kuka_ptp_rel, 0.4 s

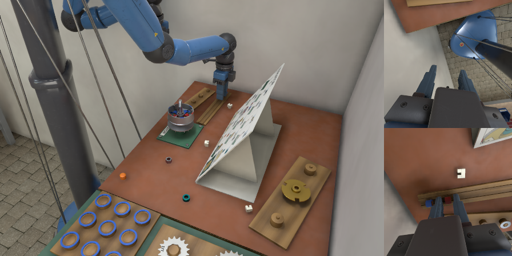R joints -32 24 59 0 -83 70, 496 47 30, 0 0 -100, -62 -79 0, 24. L joints -12 -28 141 0 -113 -48, 251 180 175, 1 0 -100, -86 -50 -1, 49. Torso joints 840. Base. Camera 170 -993 704, 15 77 -62, 98 -18 1

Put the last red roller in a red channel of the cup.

R: PTP_REL {A1 0.04, A2 -0.01, A3 -0.08, A4 0.03, A5 0.15, A6 0.06}
R: GRIP(21.1)
